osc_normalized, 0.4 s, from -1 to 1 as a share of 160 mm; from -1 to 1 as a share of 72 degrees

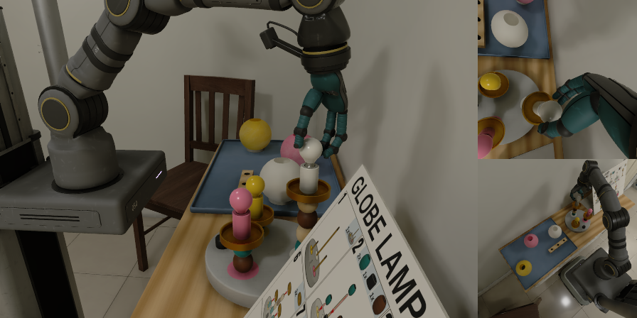R 526 -152 228, -33 -29 -90, 68 59 -44, 44, tips 12 11 105, 18 68 105, 4 68 105. Base. Camera 479 -659 410, -12 92 -38, 99 12 -3

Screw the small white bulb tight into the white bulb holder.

[-0.013, -0.004, -0.001, -0.001, 0.001, 0.641, -0.10, 0.000, 0.000, 0.000, 0.000, 0.000, 0.000, 0.000, 0.000, 0.000, 0.000, 0.000, 0.000]
